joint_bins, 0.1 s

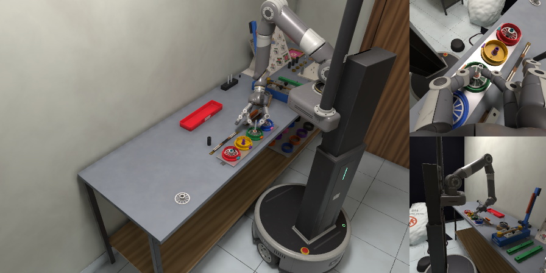R joints -22 53 -10 124 -104 -64 99, 299 211 887, -54 48 -70, 60 80 8, 11, tips 0 -17 175, 30 103 173, 0 17 177, -30 103 173. Torso joints 876. Base. Camera -777 1211 1949, 66 -41 -62, -53 -85 0

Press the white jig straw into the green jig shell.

118 115 125 140 129 145 123 22 128 128 128 128 129 127 128 128 129 128 130 126 128 128 128 128
